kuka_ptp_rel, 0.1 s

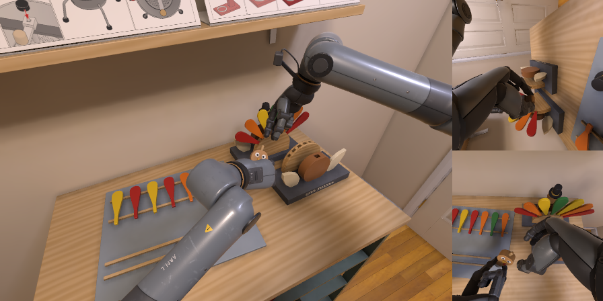R joints 62 60 -43 98 87 -87 77, 609 -153 243, -37 52 -77, 81 -23 -55, 47, tips 17 16 124, 26 79 125, 6 79 125, -13 40 66. L joints 35 32 -46 120 40 -53 -54, 558 -74 170, 77 -21 -61, 29 96 3, 3, tips 16 -32 123, 24 -58 124, 6 -45 63, -14 -42 57. Torso joints 710. Camera 195 109 592, 73 -22 -64, -33 -94 -5

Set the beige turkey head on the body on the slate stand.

R: GRIP(46.9)
L: PTP_REL {A1 0.76, A2 -0.66, A3 -0.81, A4 -0.64, A5 -0.87, A6 0.43, A7 -0.59}
L: GRIP(0.0)
